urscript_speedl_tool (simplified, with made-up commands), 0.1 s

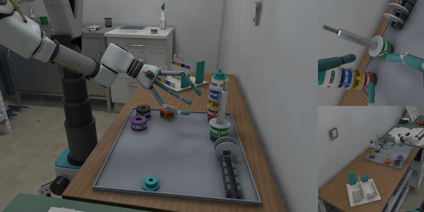R 113 337 755, 86 50 -10, -48 87 14, 69, tips 0 -41 200, 35 20 199, -35 21 200. Base. Camera 466, 0 42 91, 100 -1 0

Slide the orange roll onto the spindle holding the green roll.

speedl(in_tool([-0.118, 0.096, -0.051, -0.96, 0.10, 0.26]), a=5)
rq_move(151)
set_thumb([0.000, 0.000, 0.000])
set_index([0.000, 0.000, 0.000])
set_middle([0.000, 0.000, 0.000])
set_base([0.000, 0.000, 0.00])
